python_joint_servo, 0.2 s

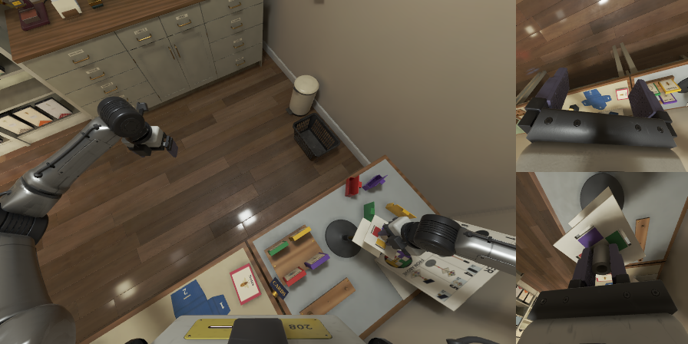R joints -11 97 -39 134 55 -51 115, 229 -427 346, 0 0 -100, -87 -50 0, 24. L joints 52 55 -56 106 70 -97 43, 494 325 443, 0 0 -100, 0 -100 0, 94. Torso joints 671. Base. Camera 215 0 984, 35 0 -94, 0 -100 0
right.servo_j([-0.196, 1.687, -0.678, 2.332, 0.958, -0.888, 2.004])
right.gripper.move(0.024)
left.servo_j([0.905, 0.957, -0.973, 1.844, 1.226, -1.692, 0.754])
left.gripper.move(0.094)
torso.move(0.671)
base.move(0.000, 0.000, 0.000)

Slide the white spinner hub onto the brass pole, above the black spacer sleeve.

right.servo_j([-0.200, 1.670, -0.678, 2.323, 0.948, -0.894, 2.000])
right.gripper.move(0.000)
